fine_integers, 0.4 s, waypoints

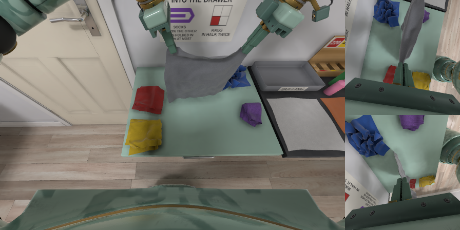R 546 -228 1023, 0 33 -95, -100 -1 0, 2. L 542 -1 1027, 0 -36 -93, -100 0 0, 2. Base. Head 0 60. Camera 169 0 1270, 50 0 -87, 0 -100 0
54565,-22844,102258,-20474,20358,3451,188,54193,-86,102699,20272,-20197,3760,223,0,0,0,-13,10518

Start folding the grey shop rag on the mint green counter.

49850,-23056,106872,-20457,20430,3534,24,49358,-169,107027,20220,-20196,3662,0,0,14,-1,-13,10532
